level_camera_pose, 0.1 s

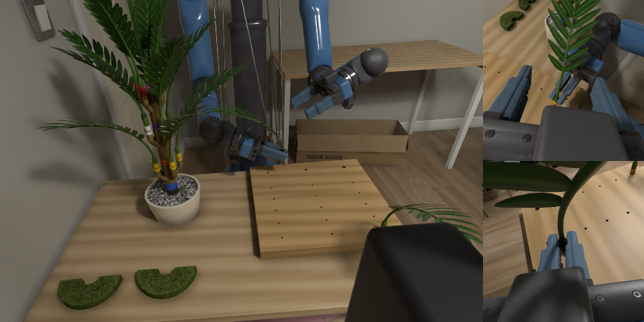R 96 460 729, 92 33 -19, -20 1 -98, 10. L 149 317 740, -87 42 -27, -29 1 96, 76. Base. Camera 1264, -3 55 84, 100 6 0
R524615432592533481480501402010 L537579435413542473471501596076 B500500500

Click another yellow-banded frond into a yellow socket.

R516616436592530475473502404000 L540582430418543463460501592036
